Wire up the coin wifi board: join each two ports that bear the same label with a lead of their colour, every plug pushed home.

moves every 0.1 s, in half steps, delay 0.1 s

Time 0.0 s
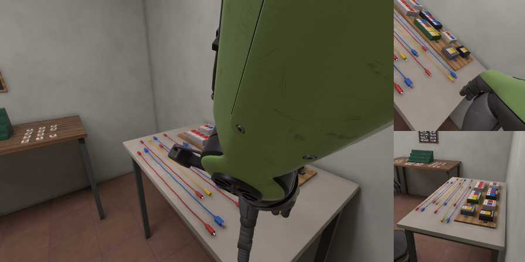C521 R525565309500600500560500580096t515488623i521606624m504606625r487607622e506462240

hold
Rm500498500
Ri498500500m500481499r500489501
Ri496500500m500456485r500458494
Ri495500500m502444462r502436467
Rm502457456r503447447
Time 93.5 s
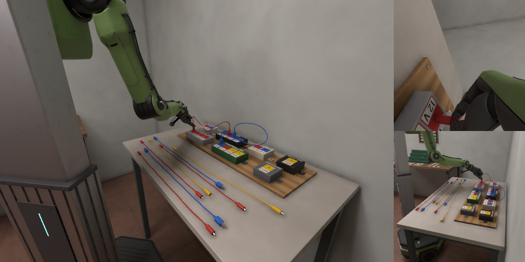C521 R492593521565569531459499591000t514537624i517553626m506544565r490541557e457537417

Rt503516495i502481493r500501500
hold
R503516493t502518494i501481492
R506520492t503519493i502480492r500501499
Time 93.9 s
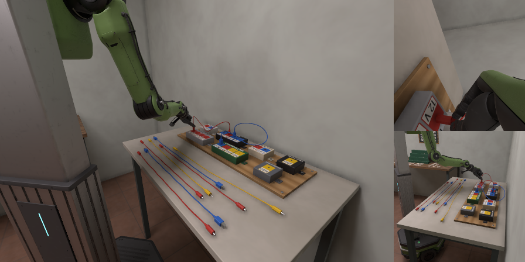C521 R492593521565569531459498591000t514536625i518553626m506545564r490542557e457537417

R507522490
R507526490t504521493i504480492m500500499
R505526489
R505526489
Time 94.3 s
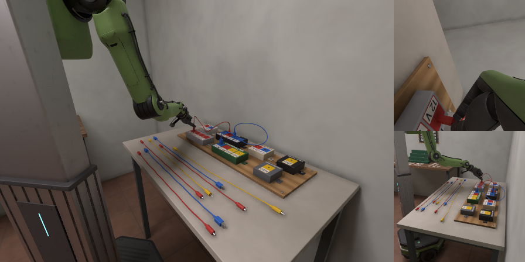C521 R492593521566569531459498591000t513536625i516552626m506545563r490543556e457537417

hold
hold
R504510495496500500500t504518494i503482493m500500501
R502496501498500499500t503507497i501494497m500499505r500498504
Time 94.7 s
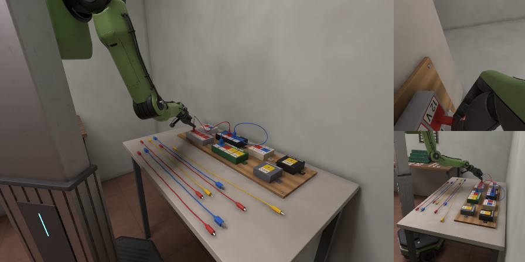C521 R492593521566569532458498591000t513537625i516553626m506545563r490543556e457537417

R501494503500500500500t502495499i499509500m500499506r500499505
R502494501t501491499i497514499m500498508r500497508
R497486501t501490500i498514499m500500507r500498507
R493480497t500493500i499509499m500500502r500499505
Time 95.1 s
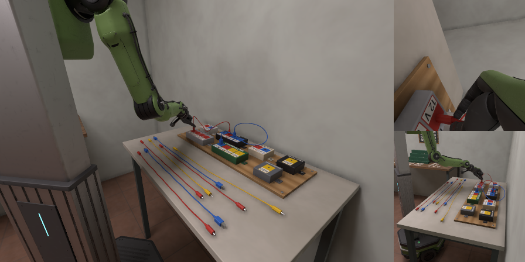C521 R492592521565569531458498591006t515531624i516562625m506543570r490541562e457537416

R487474494500498500500t499498500i499502500m500500502
R484464493499498497500m500500502
R473438483487490490500t500501500
R462420467472482480500
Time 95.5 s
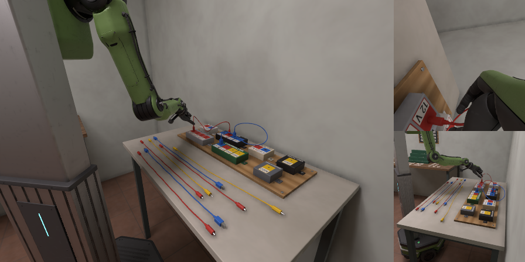C521 R489585519566568532457500590013t515527624i515567625m507543574r490540566e456538412

R464438433457478474500
R477472402449474472500
R494510383445476475500
R509534379444478479500
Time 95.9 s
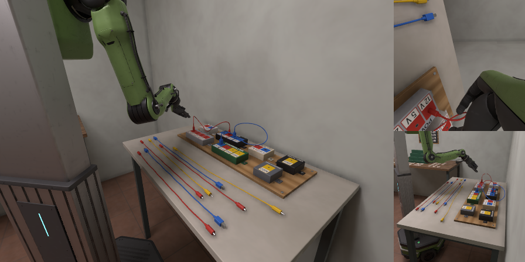C521 R483575507573564524447530579012t515528624i515567625m507543574r490540566e454538406

R518546379443478481500
R520546378443474481500
R523542377444474483500
R523534385447476487500
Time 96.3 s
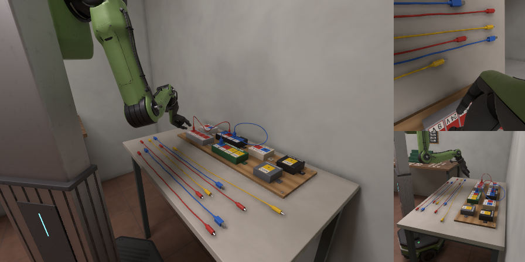C521 R487584477579560511442568544012t515528624i515567625m507543574r490540566e457536391

R516522426467484491500
hold
hold
hold
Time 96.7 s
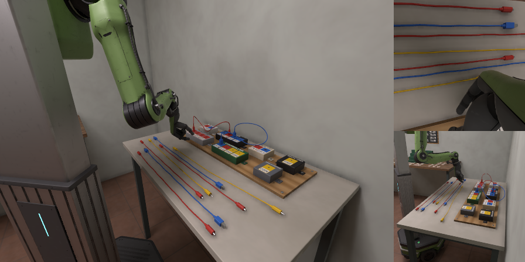C521 R489587464581558508442578524012t515528624i515567625m507543574r490540566e459535387

hold
hold
B497500497
R500500500 B489500488
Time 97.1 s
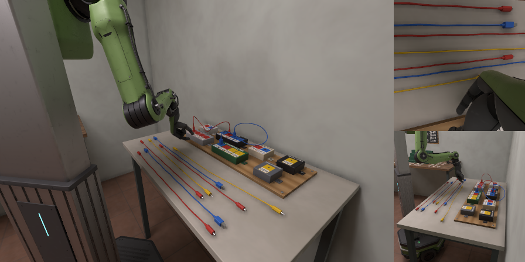C521 R489587464581558507442578525012t515528624i515567625m507543574r490540566e459535387

B477500475
R499498493500500500500 B465501462
B455502450
R498498490 B447503441
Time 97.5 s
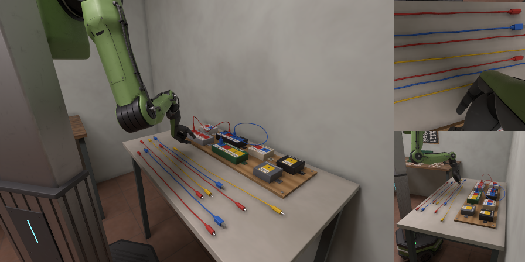C521 R492587450582558501444578528012t515528624i515567625m507543574r490540566e456535375

B440503435
R498498499 B435504431
B433504428
R499498497 B434504428
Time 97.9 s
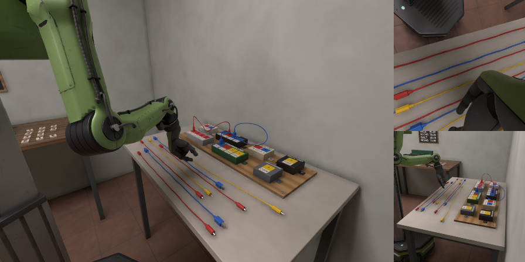C521 R494587405580558486450578538012t515528624i515567625m507543574r490540566e445535339

B437504431
B443504436
B450503445
B459502456
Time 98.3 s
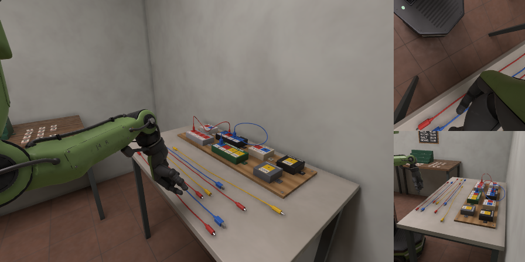C521 R485587352575558468461578549012t515528624i515567625m507543574r490540566e420535296

R502500505 B469502467
B481501479
hold
R506502507 B505501502
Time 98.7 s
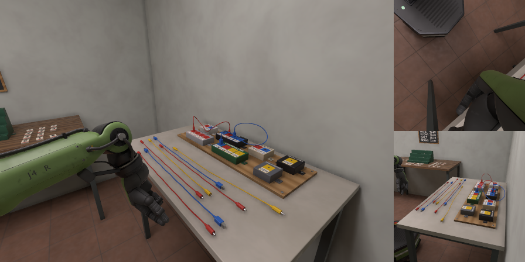C521 R478587334573558462465578552012t515528624i515567625m507543574r490540566e411535286

B517501507
B528501509
B538501511
B546501514
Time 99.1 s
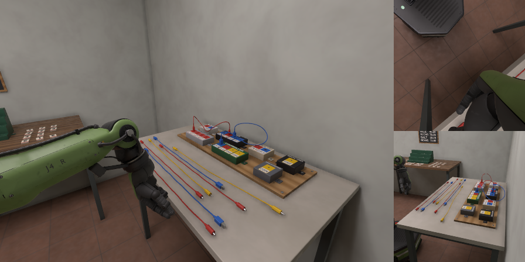C521 R482587342574558464464578551012t515528624i515567625m507543574r490540566e416535292

B554501519
B560501523
R500500504 B566502526
B568502528
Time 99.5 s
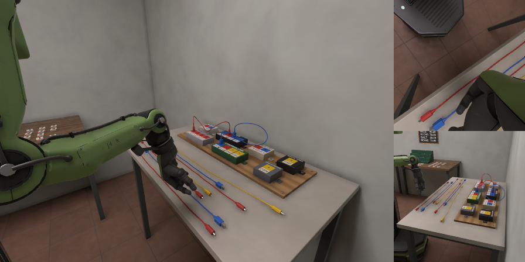C521 R498587370576558469460578548012t515528624i515567625m507543574r490540566e438535319

B569502528
B568502528
B565502527
B560502525
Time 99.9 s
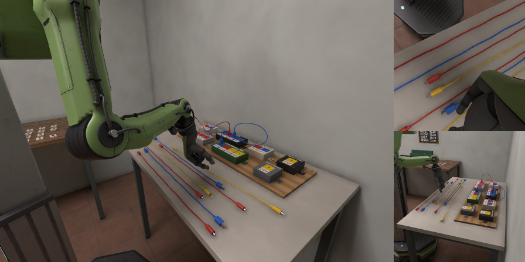C521 R512587405578558476456578544012t515528624i515567625m507543574r490540566e457535349

B554501521
B547501518
B538501515
R498498495 B528500511
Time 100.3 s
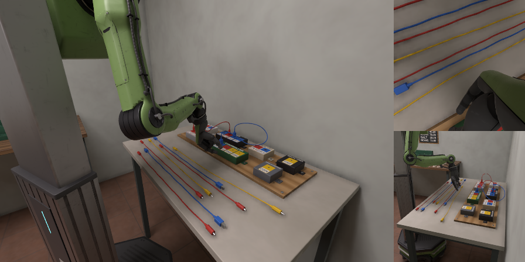C521 R522587432579558481453578541012t515528624i515567625m507543574r490540566e469535370

B517500505
hold
hold
hold
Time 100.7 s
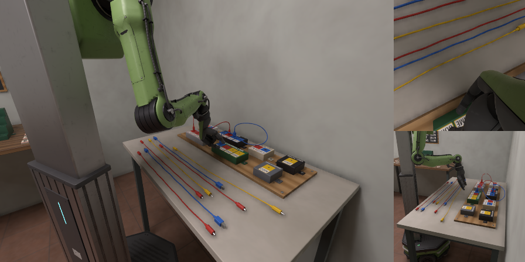C521 R524587439580558482453578541012t515528624i515567625m507543574r490540566e471535374

hold
hold
hold
hold
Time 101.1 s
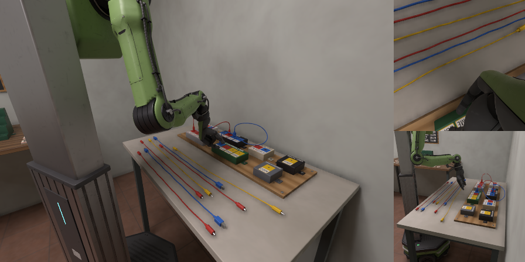C521 R524587438580558482453578541012t515528624i515567625m507543574r490540566e471535374

hold
hold
hold
hold
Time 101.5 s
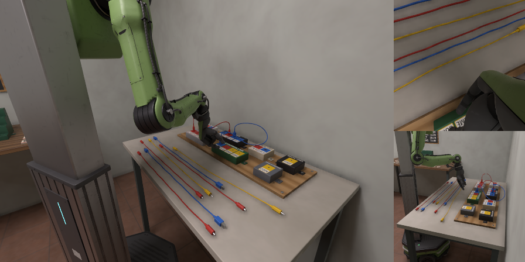C521 R524587438580558482453578541012t515528624i515567625m507543574r490540566e471535374

R500506500
R500518500e500518500
R500532500e500536500
R499534502e500540500
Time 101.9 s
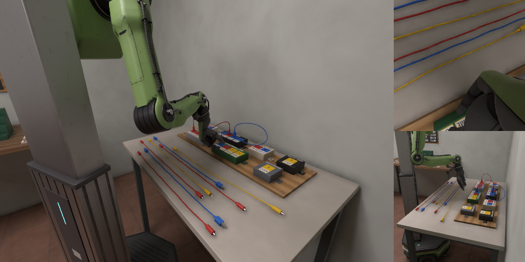C521 R524589438580558482453578541012t515528624i515567625m507543574r490540566e471536374

R499524502e500528500
R500512500
hold
hold
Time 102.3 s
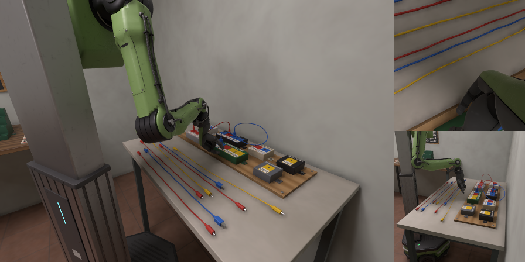C521 R524594439580558482453578541012t515528624i515567625m507543574r490540566e471542374

hold
hold
R513504477482492501500
R527506451463484503500
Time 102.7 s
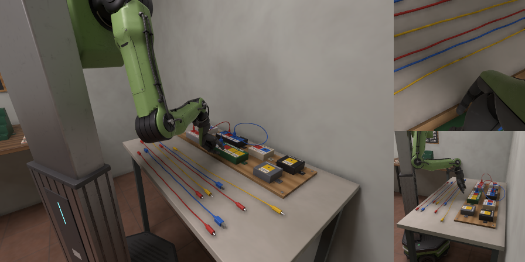C521 R525595437580557481452580536012t515528624i515567625m507543574r490540566e472542374

R538506431447478505500
R545504421439474509500
R551498416434472514500
R557490414435472517500
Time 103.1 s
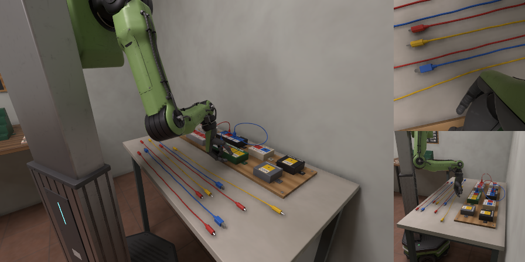C521 R534595421581552473444582491012t515528624i515567625m507543574r490540566e480540375

R563482410435472521500
R566476407436474524500
R570474404439478527500
R571476402442480531500
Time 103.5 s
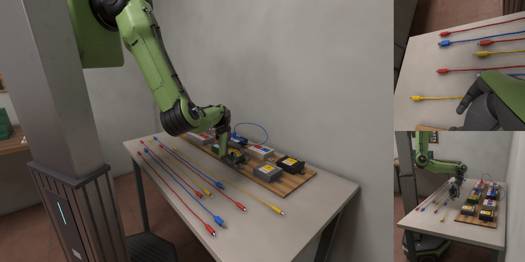C521 R547591401578552464438557447012t515528624i515567625m507543574r490540566e491535375

R570486400446484537500
R565500400452486542500
R552528414466488546500
R535552432481490546500
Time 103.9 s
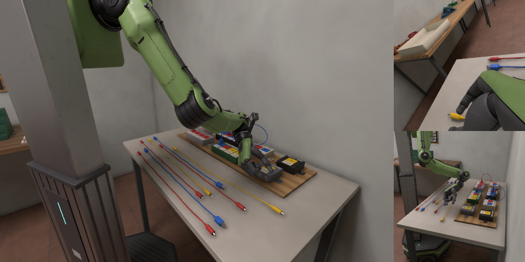C521 R559590382567558454434520428012t515528624i515567625m507543574r490540566e499531376

R517564462493492539500
R503564488504492530500
R499542502506494516500
R498516504
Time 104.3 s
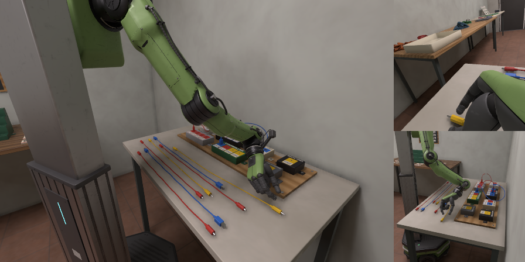C521 R562603375553572455435500424012t515528624i515567625m507543574r490540566e502531384

hold
hold
R496506489
R491512476498498499500
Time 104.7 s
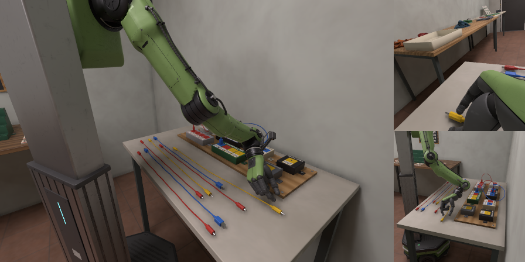C521 R562605374553572456436500423012t515528624i515567625m507543574r490540566e502532385

R490516469
R493518473
R497520483
R498520495502502501500
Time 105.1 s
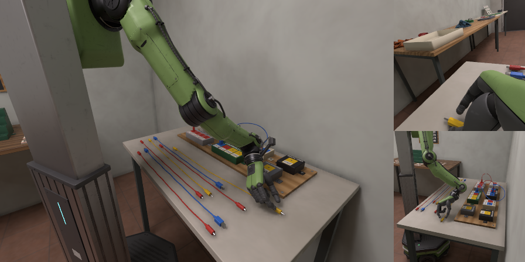C521 R561608369553572456437500423012t515528624i515567625m507543574r490540566e501532383

R499516502504502502500
R501512503
R500508500501500503500
R500506500
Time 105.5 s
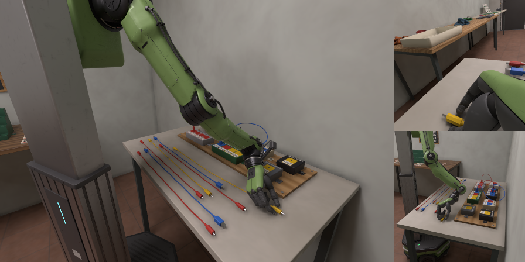C521 R561611369552573456436500423012t515528624i515567625m507543574r490540566e501532386

hold
hold
Rt499503500i500496500
Rt499504500
Ri500495500
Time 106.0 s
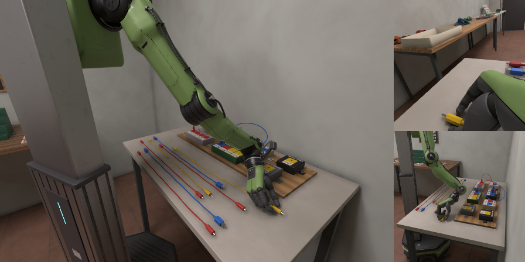C521 R561611369552574456436500423010t516529624i515566626m507543574r490540566e502532386

Rt499504500i500494500
Rt499504500i500494500
Rt499504500i500493499
Rt500504500i501492499
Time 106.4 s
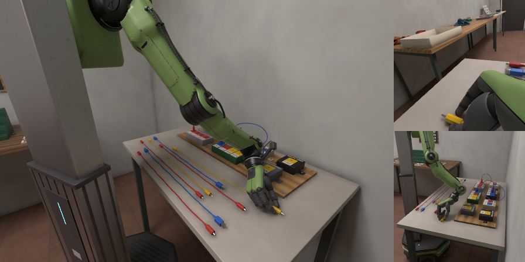C521 R560611369552574456436500423004t516533624i515562626m507543574r490540566e502532386

Rt499504500i501492499
Rt500503499i501494498
Rt500510497i502488496m500500497r500500498
Rt501516494i503483493r500500497
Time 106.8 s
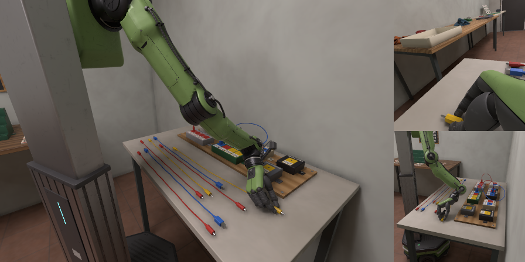C521 R561611369552574456436500423002t516534625i516559626m507543574r490540566e502532386

Ri503483493m500500497
Rt501517494i503482493m500500497r500500497
Rt500516494m500500497r500500497
Rm500500497
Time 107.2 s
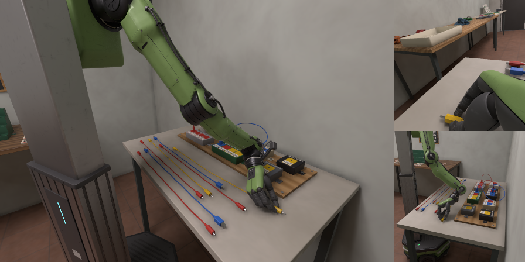C521 R561611369552574457436500423000t517535624i517558626m507543570r490541562e502532387

Rm500500497r500500497
hold
Rm500500497r500501497
hold
Rm500500497r500501498
hold
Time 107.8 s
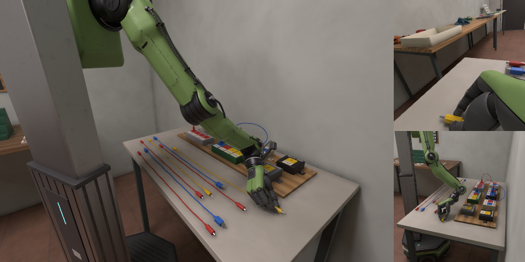C521 R561611369552574457436500423000t517536624i518558626m507543565r490542557e502532387

hold
Rt500513496m500501499r500498500
hold
hold
Rr500498501
R500502500
Rt500511496
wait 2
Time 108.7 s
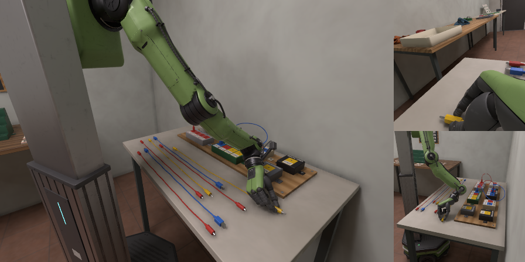C521 R561611369552574457436500423001t517535624i518557625m507544563r490538558e502532387

hold
R500494500498500499500
R500484500498498495500
R498472499501496478500
R494464495508494462500
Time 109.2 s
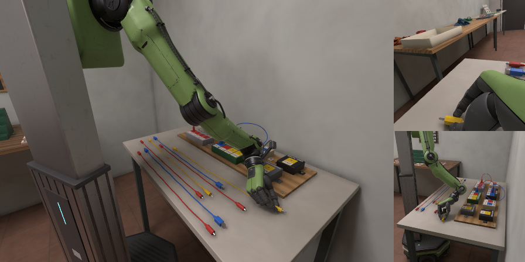C521 R561610369553573456436501423002t515534624i518556625m507544563r490538558e501532385

R492460494519490449500
R491460496532488444500
R489458504543490445500
R492454514552492449500
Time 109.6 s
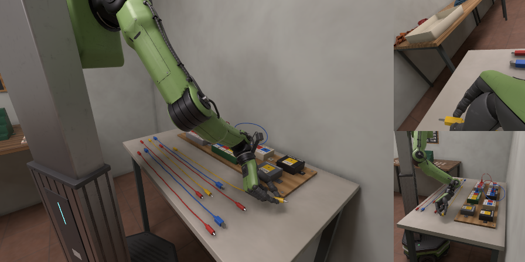C521 R560600369580553472449537422002t514534624i518556625m507544563r490538558e494526359

R492450527560494455500
R493446539566498462500
R501442551570502468500
R510440560572506476500
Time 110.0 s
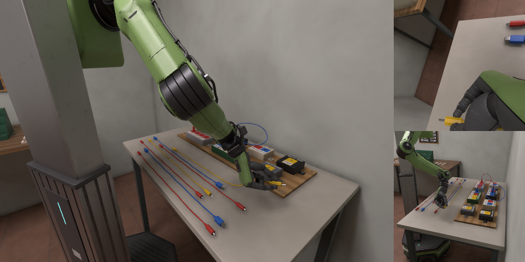C521 R559590375594534492467575443002t514534624i518556625m507544563r490538558e496513346

R524444572574510483500
R535450582574512492500
R544462588573510503500
R545476591572510515500
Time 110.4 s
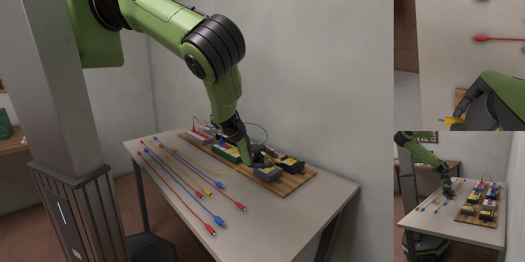C521 R565577392597523502477597499002t514534624i518556625m507544563r490538558e515489346

R537494583566510528500
R526508573561508539500
R514516557554508545500
R503518541549508546500
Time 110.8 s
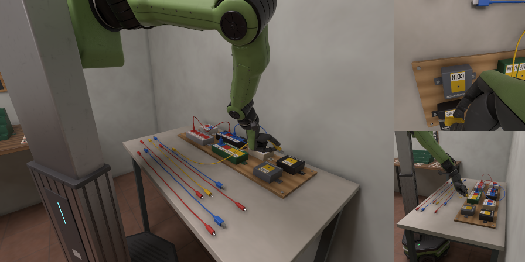C521 R571576408592538509462584539002t514534624i518556625m507544563r490538558e525479354

R496518524547510547500
R492516512548510550500
R494518499551516547500
R496520489554522540500
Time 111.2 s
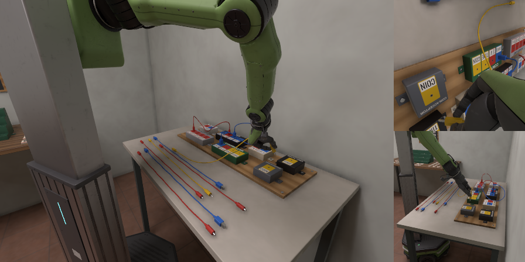C521 R570581414573565523441542569002t514534624i518556625m507544563r490538558e523482352

R496532489556530527500
R497544497549532518500
R497534503531522510500
R499514506
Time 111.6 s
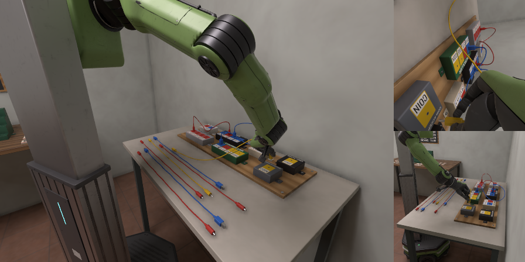C521 R569589413566568533454502589002t514534624i518556625m507544563r490538558e510502348

hold
hold
hold
hold
